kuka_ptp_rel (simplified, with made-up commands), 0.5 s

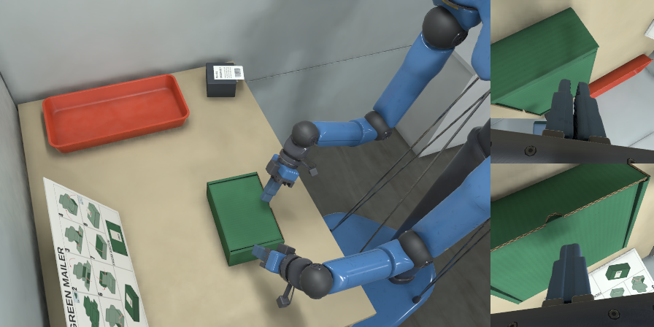R joints -21 7 109 12 -80 17, 537 13 908, 45 40 -80, -19 92 35, 0. L joints 16 11 96 49 -88 -114, 583 188 914, 44 -65 -62, 81 -1 59, 7. Torso joints 677. Base. Camera 770 683 1996, -14 -58 -80, -99 11 8

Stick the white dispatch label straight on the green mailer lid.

R: PTP_REL {A1 18.54, A2 -10.92, A3 7.14, A4 12.60, A5 8.64, A6 -3.11}
R: GRIP(15.0)
L: PTP_REL {A1 -3.41, A2 8.76, A3 -5.41, A4 -9.67, A5 -10.14, A6 18.67}
L: GRIP(8.7)
